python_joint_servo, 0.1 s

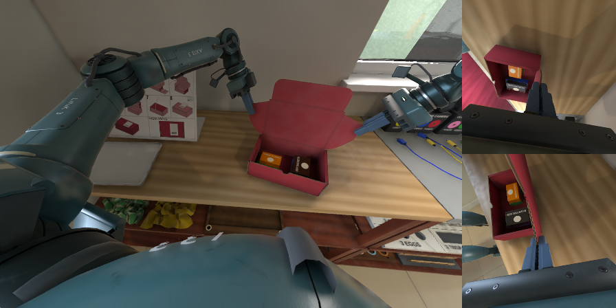R joints 92 40 -84 64 119 -84 -65, 581 -199 172, 1 55 -84, 100 -2 -1, 2. L joints 96 30 -90 61 -63 82 -60, 588 132 166, -2 -45 -89, 100 -2 -1, 2. Torso joints 369. Base. Head 21 46. Camera 104 28 448, 65 25 -72, 35 -94 0
right.servo_j([1.611, 0.701, -1.463, 1.114, 2.069, -1.459, -1.127])
right.gripper.move(0.002)
left.servo_j([1.673, 0.520, -1.565, 1.068, -1.108, 1.431, -1.054])
left.gripper.move(0.002)
torso.move(0.369)
base.move(0.000, 0.000, 0.000)
head.move(0.360, 0.800)

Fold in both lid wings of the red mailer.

right.servo_j([1.620, 0.798, -1.479, 1.321, 2.006, -1.324, -0.860])
right.gripper.move(0.000)
left.servo_j([1.693, 0.607, -1.594, 1.261, -1.162, 1.304, -0.780])
left.gripper.move(0.000)
